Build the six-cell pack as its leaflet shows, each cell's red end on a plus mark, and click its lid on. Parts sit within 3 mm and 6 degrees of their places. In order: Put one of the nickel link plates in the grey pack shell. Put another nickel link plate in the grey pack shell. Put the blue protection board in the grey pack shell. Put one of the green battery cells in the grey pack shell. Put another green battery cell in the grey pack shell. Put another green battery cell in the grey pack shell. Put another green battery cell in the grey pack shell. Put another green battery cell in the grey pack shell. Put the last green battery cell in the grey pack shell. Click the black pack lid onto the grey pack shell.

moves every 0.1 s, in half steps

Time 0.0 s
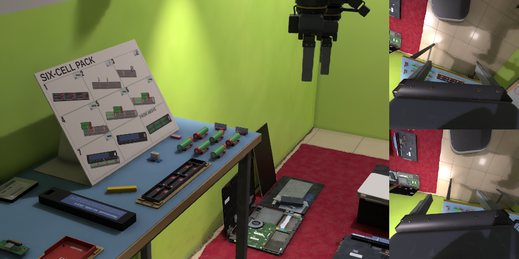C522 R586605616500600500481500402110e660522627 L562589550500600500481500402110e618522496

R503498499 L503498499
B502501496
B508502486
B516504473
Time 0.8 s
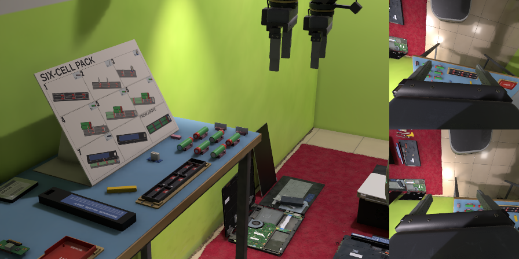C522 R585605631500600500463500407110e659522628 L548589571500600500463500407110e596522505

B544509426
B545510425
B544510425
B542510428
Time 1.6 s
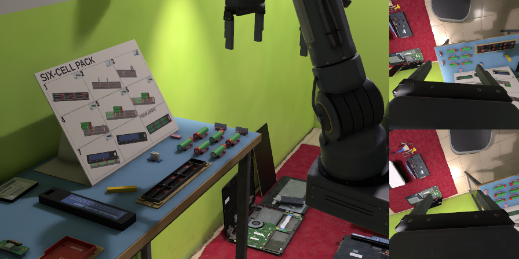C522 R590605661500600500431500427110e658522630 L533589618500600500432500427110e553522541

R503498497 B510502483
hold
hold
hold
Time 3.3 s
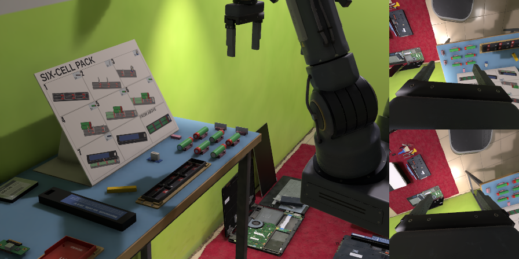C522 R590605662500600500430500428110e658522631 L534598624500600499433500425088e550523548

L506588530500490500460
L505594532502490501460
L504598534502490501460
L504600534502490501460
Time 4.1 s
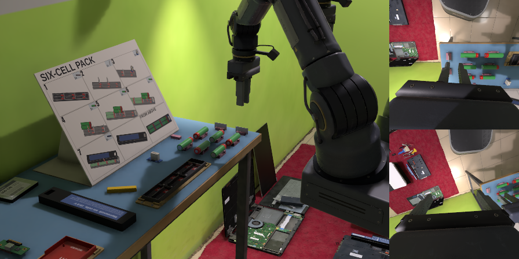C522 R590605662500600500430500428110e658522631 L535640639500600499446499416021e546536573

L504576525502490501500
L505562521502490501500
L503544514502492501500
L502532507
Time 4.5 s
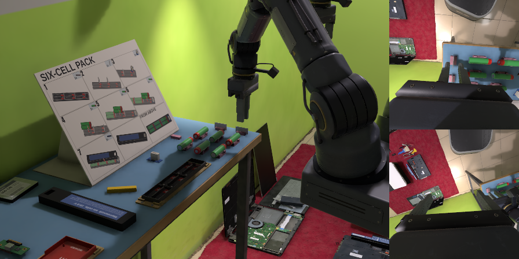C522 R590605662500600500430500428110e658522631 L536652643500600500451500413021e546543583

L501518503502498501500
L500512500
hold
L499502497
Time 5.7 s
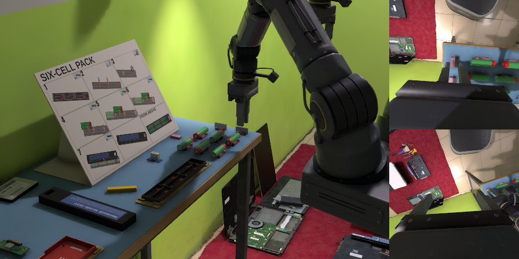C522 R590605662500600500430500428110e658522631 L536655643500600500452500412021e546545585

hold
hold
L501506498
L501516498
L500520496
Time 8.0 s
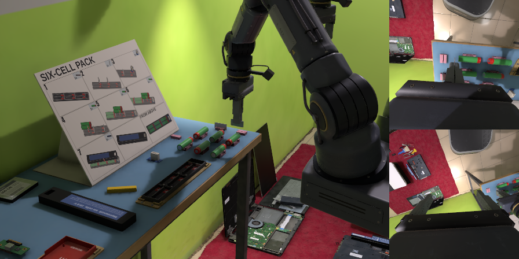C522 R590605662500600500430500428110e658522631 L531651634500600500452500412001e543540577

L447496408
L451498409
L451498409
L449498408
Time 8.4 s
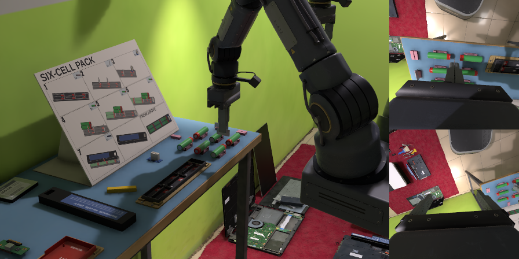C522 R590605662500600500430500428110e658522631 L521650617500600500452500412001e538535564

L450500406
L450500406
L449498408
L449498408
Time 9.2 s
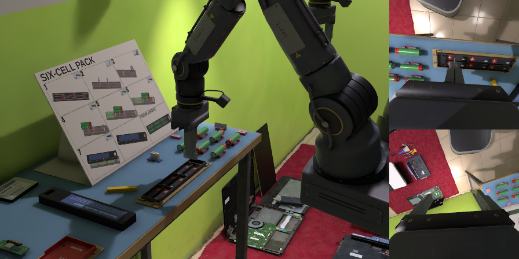C522 R590605662500600500430500428110e658522631 L498650578500600500452500412001e531531539

L453498414
L457500422
L463500433
L471504446
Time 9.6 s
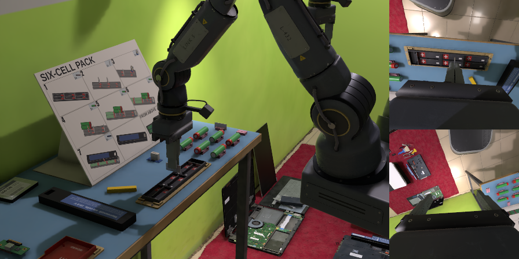C522 R590605662500600500430500428110e658522631 L487651559500600500452500412001e529532531

L482510463
L489516479
L495514490
L500510496
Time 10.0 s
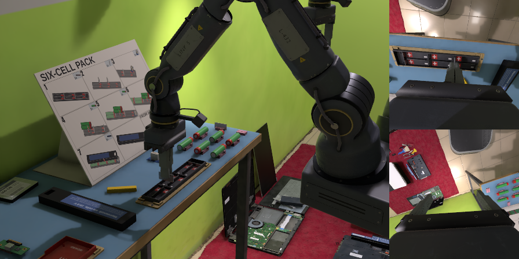C522 R590605662500600500430500428110e658522631 L484654553500600500452500412001e527534530

hold
L502502501
hold
hold
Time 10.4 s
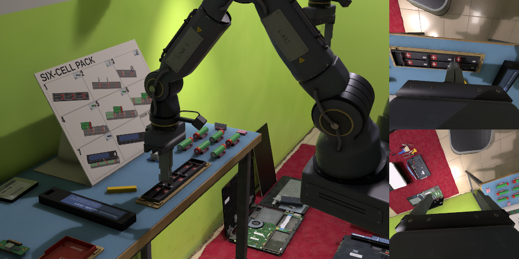C522 R590605662500600500430500428110e658522631 L484655554500600500452500412001e526534530

hold
hold
hold
L504500501
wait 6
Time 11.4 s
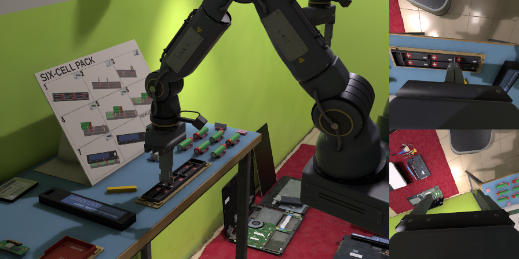C522 R590605662500600500430500428110e658522631 L484655554500600500452500412001e526534530

L501504498
L500510500
L500510500
L500508500
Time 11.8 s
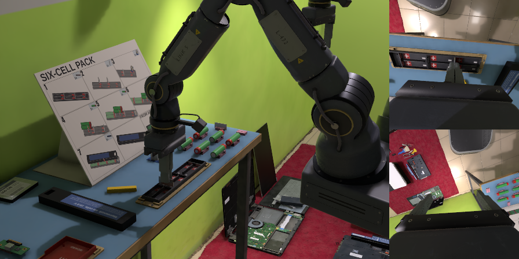C522 R590605662500600500430500428110e658522631 L484657554500600500452500412001e525535531

L501506498
L503506499
L503504499
L503504499
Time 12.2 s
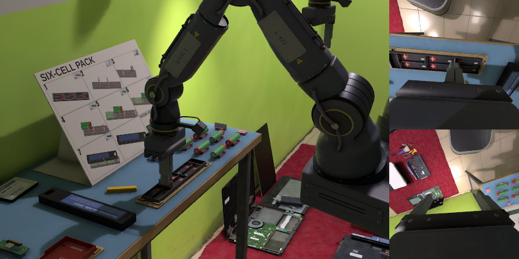C522 R590605662500600500430500428110e658522631 L484658554500600500452500412001e524536531

hold
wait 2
L500498500500500500512
hold
hold
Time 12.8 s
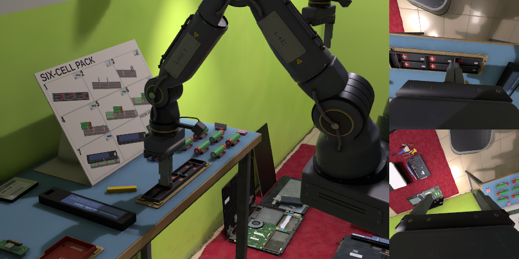C522 R590605662500600500430500428110e658522631 L484658554500600500452500412006e524536531

hold
hold
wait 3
L503484499
L504468506
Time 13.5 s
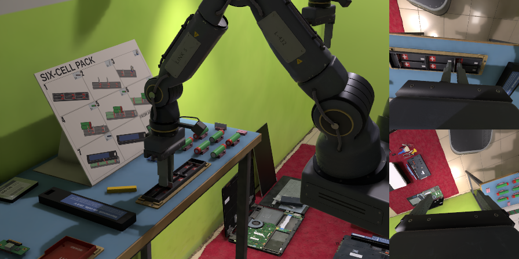C522 R590605662500600500430500428110e658522631 L484657554500600500452500412013e524536531

L514468531
L524476560500500500507
L531488582
L536496592
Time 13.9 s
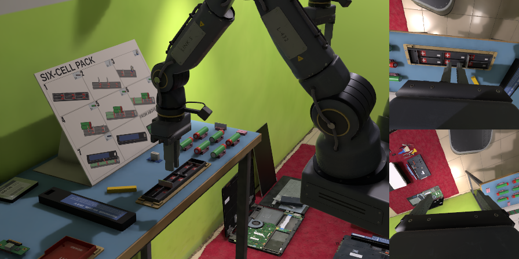C522 R590605662500600500430500428110e658522631 L488652565500600500452500412013e528533535

L537498595
L537498595
L537498595
L538500598
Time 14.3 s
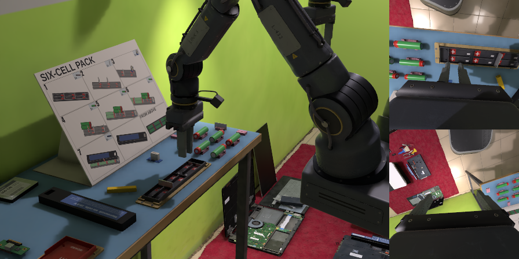C522 R590605662500600500430500428110e658522631 L496652586500600500452500412020e529534547

L537500595e503514555
L537498595e505516555
L535498594e508518559
L536498597
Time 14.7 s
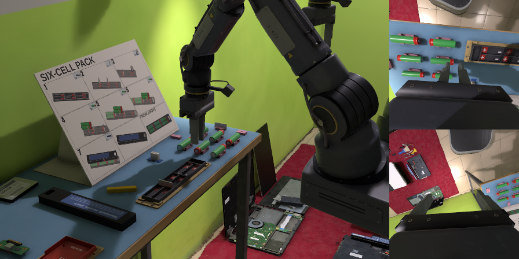C522 R590605662500600500430500428110e658522631 L503652604500600500452500412020e530537559

L537500595
L537500595
L538498598
L535498594
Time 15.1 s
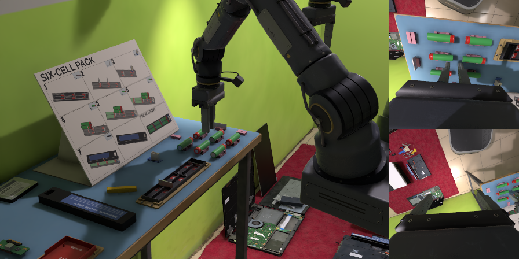C522 R590605662500600500430500428110e658522631 L511652627500600500452500412020e534542573

L534498587
L533500583
L527500570
L522500555
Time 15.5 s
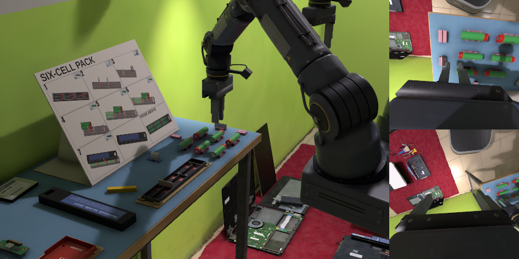C522 R590605662500600500430500428110e658522631 L518653643500600499452500412020e538549584

L517502540
L511506528
L504508512
L501506503
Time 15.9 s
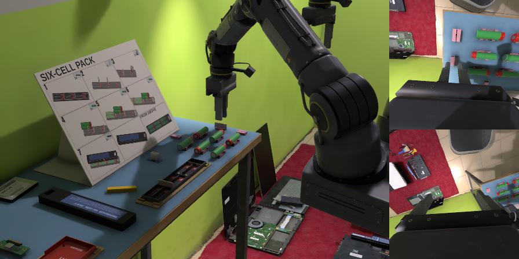C522 R590605662500600500430500428110e658522631 L521654652500600500452500412020e540553588

L501504498
hold
L501502496
hold
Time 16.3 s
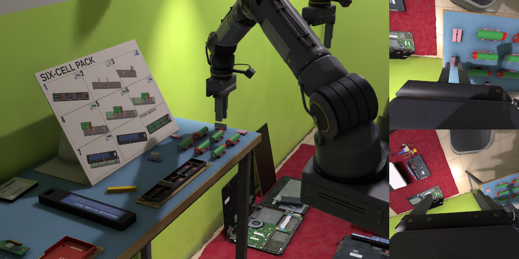C522 R590605662500600500430500428110e658522631 L521655652500600500452500412020e540553589

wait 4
L499498497
hold
hold
hold
L499508497
L499516497
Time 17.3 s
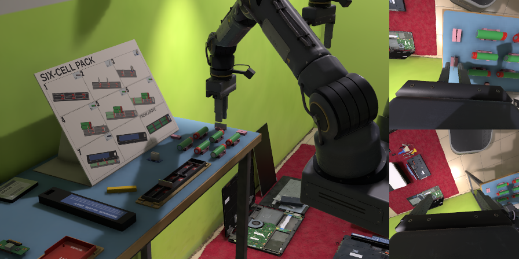C522 R590605662500600500430500428110e658522631 L521655652500600500452500412020e540554589

L499520497
L501516498
L501510498
L501504498
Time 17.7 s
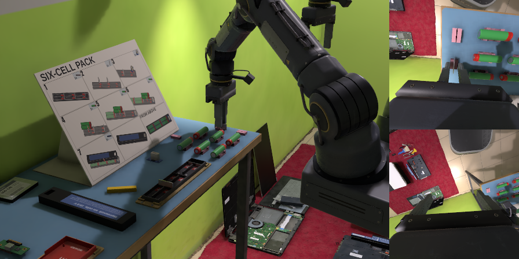C522 R590605662500600500430500428110e658522631 L520659652500600500452500412020e539556590

hold
L501500498500500500480
hold
hold
hold
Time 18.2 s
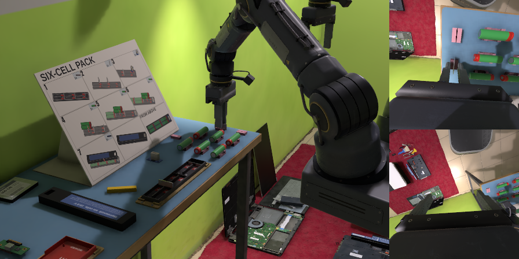C522 R590605662500600500430500428110e658522631 L520660652500600500452500412018e539556590

hold
hold
hold
hold
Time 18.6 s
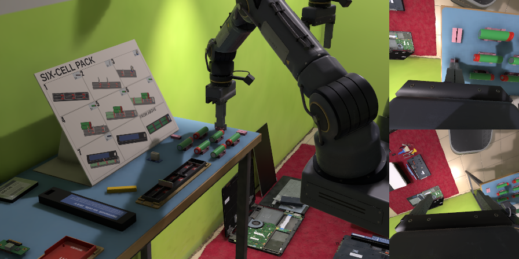C522 R590605662500600500430500428110e658522631 L520660652500600500452500412001e539556590

L500480496
L497464490
L488456464
L481460437
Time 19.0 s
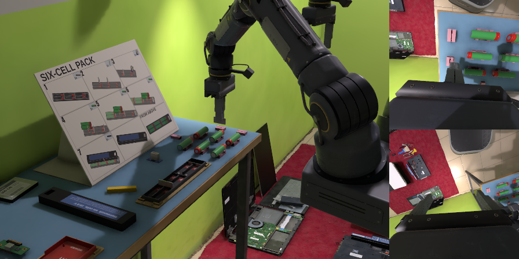C522 R590605662500600500430500428110e658522631 L519653647500600500452500412001e539551587

L471472412
L469490401
L464498395
L465498393
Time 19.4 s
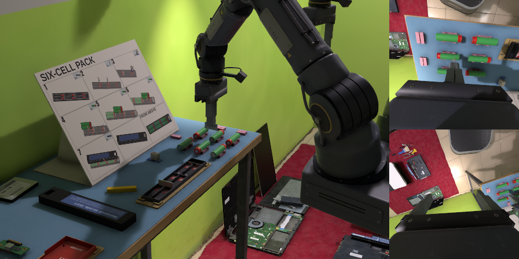C522 R590605662500600500430500428110e658522631 L512651629500600500452500412001e535542573

L466498396
L465498393
L465498393
L466498396
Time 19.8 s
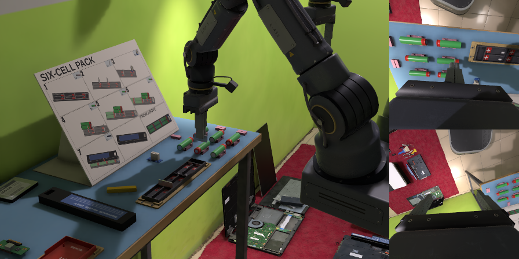C522 R590605662500600500430500428110e658522631 L504650604500600500452500412001e532536559

L467498394
L466498396
L467500400
L468500403
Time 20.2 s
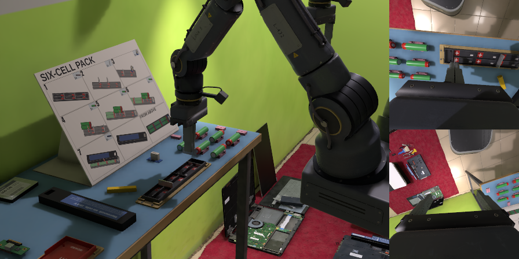C522 R590605662500600500430500428110e658522631 L496651582500600500452500412001e530533545

L473502417
L480506435
L488514457
L495518474
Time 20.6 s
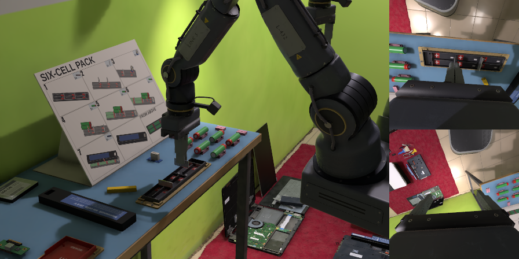C522 R590605662500600500430500428110e658522631 L493652571500600500452500412001e529532538

L498516489
L500510496
L501506498
hold
